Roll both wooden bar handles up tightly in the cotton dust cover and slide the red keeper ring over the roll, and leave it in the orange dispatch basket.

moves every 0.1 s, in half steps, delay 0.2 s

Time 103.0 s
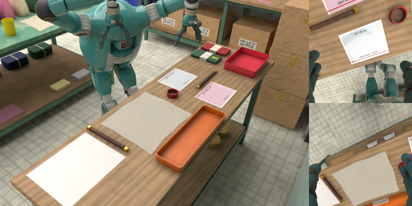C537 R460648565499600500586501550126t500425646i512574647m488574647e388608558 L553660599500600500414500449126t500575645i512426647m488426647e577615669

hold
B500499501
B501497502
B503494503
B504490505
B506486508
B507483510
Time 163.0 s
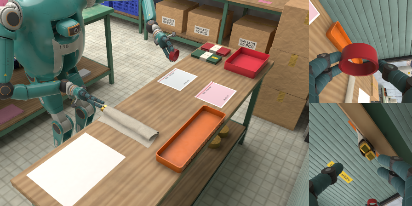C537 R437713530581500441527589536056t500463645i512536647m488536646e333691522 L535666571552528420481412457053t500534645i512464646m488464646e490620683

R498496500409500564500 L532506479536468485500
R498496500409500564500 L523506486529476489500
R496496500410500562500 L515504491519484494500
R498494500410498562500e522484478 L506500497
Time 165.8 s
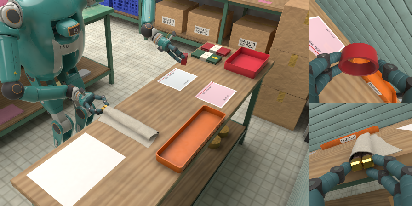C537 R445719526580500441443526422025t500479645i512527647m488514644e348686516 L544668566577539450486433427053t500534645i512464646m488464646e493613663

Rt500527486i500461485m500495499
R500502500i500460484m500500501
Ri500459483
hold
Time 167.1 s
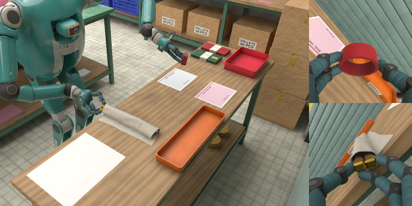C537 R444715524580500440472588462016t500484643i512530647m488503640e340687517 L544668566577539450486433427053t500534645i512464646m488464646e494614663

R488494483584500442500e467502505
R486496483584500442500e467502505 Lt500468489m500532489
R486496483582500442500e469502507
R488496481582500442500i500458482m500501501e471502507
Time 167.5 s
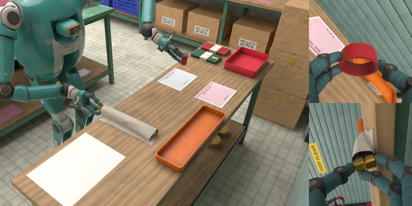C537 R441713521581501441515597521016t500484643i512530647m488503640e333688518 L544668566577539450486433427053t500534645i512464646m488464646e494614663

R488500481582500442500e473502509
R486504481582502442500e475504510
R488508483582502442500e477504512
R487512485582500444500e479506514
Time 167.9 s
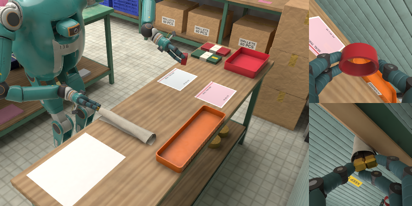C537 R438713517581500441550553568017t500484643i512530647m488504641e327688520 L544668566577539450486433427053t500534645i512464646m488465646e494613663

R491512487573500449500e483504512
R493512491560500458500e489504511
R496506496537500473500
hold
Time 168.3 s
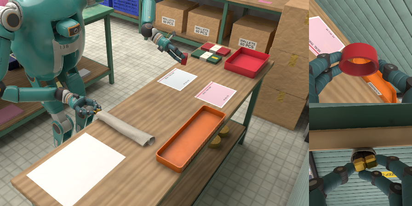C537 R436716514581500441559487580017t500484643i512530647m488504641e323689522 L544668566577539450486433427053t500534645i512464646m488465646e494613663

R500500500502500498500
hold
Rt500520491i500468489m500501501
Rt500508497i500486497
R500500500t500499500i500501500m500501500
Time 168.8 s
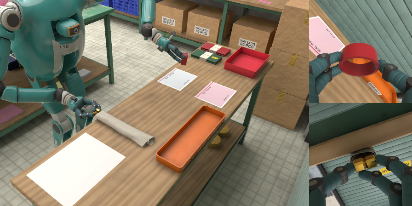C537 R435716513581500441557474578017t500484643i512530647m488504641e323689523 L544668566577539450486433427053t500534645i512464646m488465646e493613663

Rt500498500i500502500m500502500
Rt500497500i500502500m500504500
Rt500496500i500503500m500505501
Rt500490501i500506499m500518503
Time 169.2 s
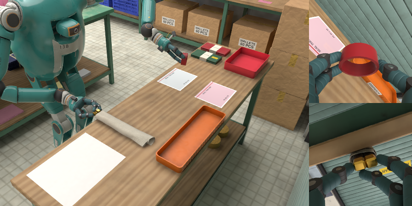C537 R435716513581500441557474578022t500481644i512533648m488505641e323689523 L544668566577539450486433427053t500534645i512464646m488465646e493613663

Rt500490501i500504499m500519504
Rt500492501i500501499m500518504
Rt500496501i500496500
Rt500497501i500496500m500507502
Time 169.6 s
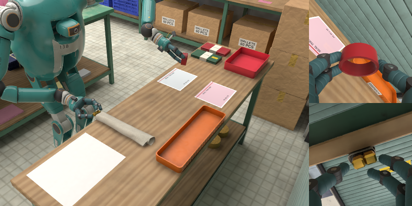C537 R435716513581500441557474578043t500471645i512538647m488523645e323689523 L544668566577539450486433427053t500534645i512464646m488465646e493613663

R498500502i500495500m500505501
R496500504m500503500
R487500509i500497500
R481500514 L498502500
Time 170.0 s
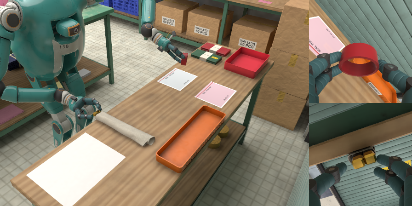C537 R435716513581500441557474578046t500469645i512534647m488530647e323689523 L544668566577539450486433427053t500534645i512464646m488465646e493613663

R476500516 L479512490504502500500
R476496516502500500500t500503500i500496500m500497501 L456528478508504499500
R485472511503498494500t500512500i500488500m500489501 L431544467512506499500
R496442504503496486500t500512500i500487500m500489500 L411554461516508498500
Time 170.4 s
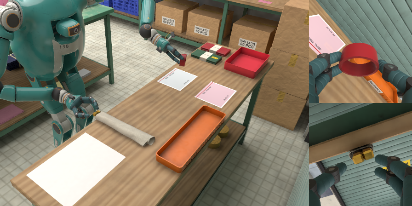C537 R430716517581500441557474578045t500469646i512531647m488531646e319689524 L540671563576540450485435425053t500534645i512464646m488465646e494615660

R505422494502486482500t500512500i500488500m500488500e488470461 L395556460518512498500
R511418487500474484500t500507498i500493498m500493498 L385558463518512496500
R526424476493468489500t500502500i500497500m500498500 L379556468518514496500
R542434466484468494500t500507498i500494498m500495498 L376552474518514496500
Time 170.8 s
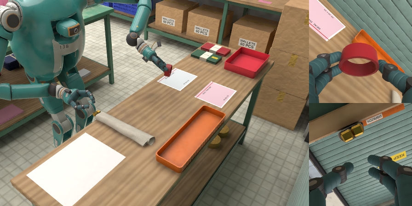C537 R431701516586492450545467583018t500482645i512518647m488518647e316683516 L518683555573545449478446419053t500534645i512464646m488465646e493621648

R555454455478466502500t500516494i500487496m500488496 L375548480519514494500
R565474448475466512500t500501500i500499500m500499500 L373546482519516494500
R570490444474466524500t500494502e547426434 L371544483517516494500
R572498443473466532500m500505503e552422439 L369540485517516494500
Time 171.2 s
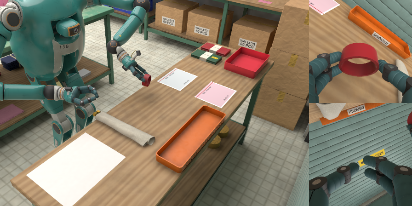C537 R441690509595487471526478594001t500492642i512510644m488511644e318673506 L494692551570549448468457416053t500534645i512464646m488465646e490626637

R572500441474466538500t500495502i500504501e555424447 L369536485515518491500
R572504441475468546500e561428454 L369536485515518489500
R570506443477472552500e577420457 L373534480513516491500
R568508446481474554500e594404465 L378534474511516491500
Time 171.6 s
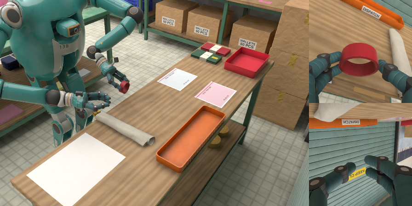C537 R457690498600507497503500600015t500483645i512515646m488516647e329658493 L466701547566551445454469417053t500534645i512464646m488465646e482635620

R561506452485480553500e605394474 L395530468507512493500
R550510459491488551500e602414488 L413528465505508494500
R546516458493494552500e596444503 L423526464504506496500
R544518462497498550500e599466516 L426528455502506498500
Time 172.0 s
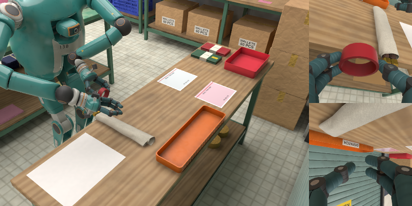C537 R473692486587548511483510598016t500483646i512516646m488516647e353636485 L439708540564550442444479420053t500534645i512464646m488465646e463646602

R543516468503502549500 L429528441
R535520475504506539500 L441526444
R526516482504508522500 L456518458500500502500
R513510489503506510500 L474508475498500502500
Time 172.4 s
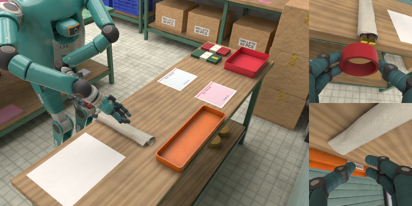C537 R482697480567574512481502598016t500483646i512516646m488516647e373631490 L424714529563550441442480421053t500534645i512464646m488465646e447652594

hold
hold
hold
L500500500
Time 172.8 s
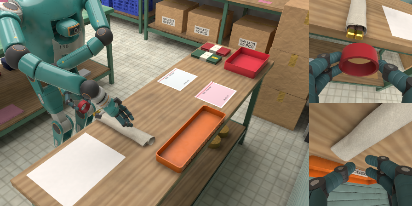C537 R483698478563577511483500599016t500483646i512516646m488516647e377632492 L421715526563550441442479421053t500534645i512464646m488465646e443653592

R502508502 L506500497
R507530509 L523502488498496498500
R509548513 L540502480496492496500
R507552511 L545502476496492496500
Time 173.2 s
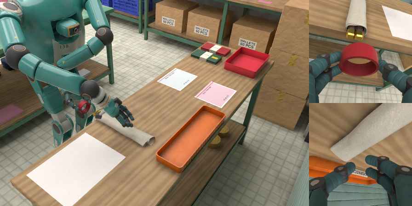C537 R484701479563577511483500599016t500483646i512516646m488516647e378633493 L423715525564549441443479421053t500534645i512464646m488465646e444653593

R504542504 L545500474
R500528500 L541500476498498498500
R496516502 L532500479
R485508509 L515500489500500500500
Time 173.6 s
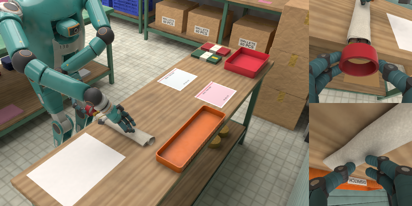C537 R485709481563577511483500599016t500483646i512516646m488516647e380639495 L432715520567547443445479419053t500534645i512464646m488465646e445652593

R474508516
R468508517
R466508519i500502502
R464508521i500503502 L500500498
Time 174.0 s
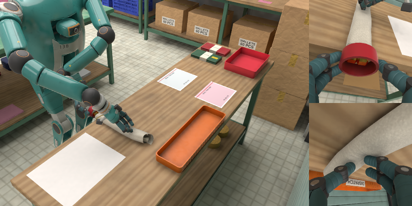C537 R481710483564576511484500599014t500483646i512513645m488516647e376637493 L434715518567547443446479419053t500534645i512464646m488465646e446652593

R466508521i500505503
R466508519i500507503
R470508517 L500500500
R481508512i500508503
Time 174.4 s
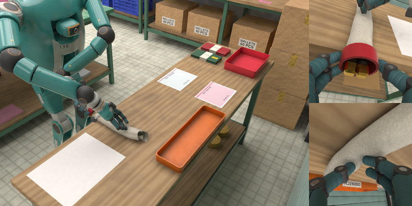C537 R475710487564576511483500599013t500483646i512511645m488516647e370634489 L434716518567547443446479419053t500534645i512464646m488465646e446652593

Ri500509503
Ri500510504
Ri500511504
hold
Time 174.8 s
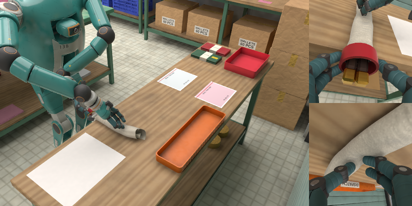C537 R473710488564576511483500599014t500483646i512512646m488516647e369633489 L434716518567547443446479419053t500534645i512464646m488465646e446652593

Ri500511503
R496510504500500502500i500512503 L502500498
Ri500512503
Ri500512503
hold
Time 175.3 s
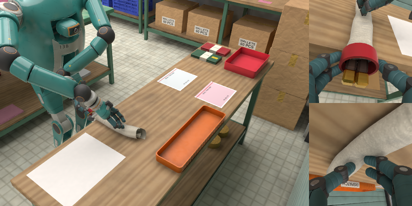C537 R473710488564576511483500599015t500483646i512514646m488516647e369632489 L434716518567547443446479419053t500534645i512464646m488465646e446652593

Ri500511503
hold
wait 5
R483508510
R470506517
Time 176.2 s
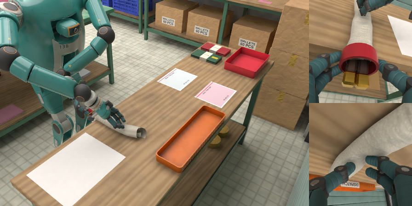C537 R473710488564576511483500599016t500483646i512516647m488516647e369632489 L434716518567547443446479419053t500534645i512464646m488465646e446652593

R466506521
R468506519500500502500i500508502
R479508514i500506502 Lt500465487m500529493
Ri500504501
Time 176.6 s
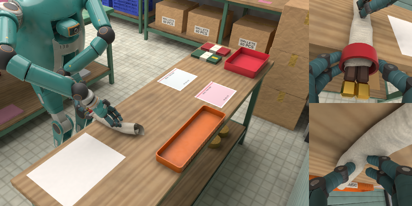C537 R468709492564576511483500599017t500483646i512519648m488516647e365628487 L434716518567547443446479419053t500534645i512464646m488465646e446652593

Ri500503501
Ri500502501
hold
R492508503i500501501
R479508512
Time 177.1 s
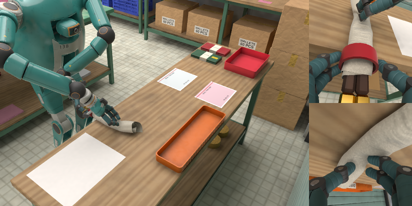C537 R467709493564576511483500599017t500483646i512519648m488516647e364628487 L435716518567546443446479419053t500534645i512464646m488464646e446652593

R466508519i500501500
R457506524i500501500
R455506526
R459506524498502502500e475486493
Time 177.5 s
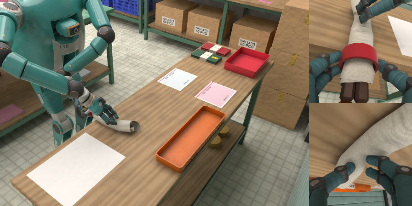C537 R464709495564576511483500599016t500483646i512517647m488516647e362626486 L435716518567546443446479419053t500534645i512464646m488464646e446652593

R464506523
R477504514
hold
hold
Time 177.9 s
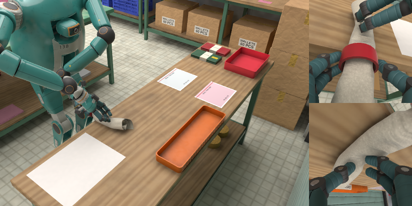C537 R455710500564576510484500599015t500483646i512515646m488516647e356624484 L434716518567547443446479419053t500534645i512464646m488464646e446652593

Ri500502501
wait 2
L500494500
L500490500
R498498502 L500488500
